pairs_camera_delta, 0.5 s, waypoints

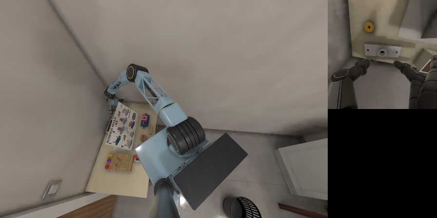R -559 -26 1276, -16 50 85, 8 87 -49, 62, tips 0 -44 176, 30 124 157, 0 41 178, -30 125 157. Base. Camera 1181, 0 -50 -86

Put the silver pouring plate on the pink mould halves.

position x=-1 y=+17 z=+27 rotation rx=-0.9 ry=-0.2 rz=+1.0 grip=+1 thumb thumb_x=+0 thumb_y=+0 thumb_z=+0 index index_x=+0 index_y=-1 index_z=+1 middle middle_x=+0 middle_y=+0 middle_z=+0 ring ring_x=+0 ring_y=+0 ring_z=+0 | base forward=+0 left=+0 turn_left=+0.0
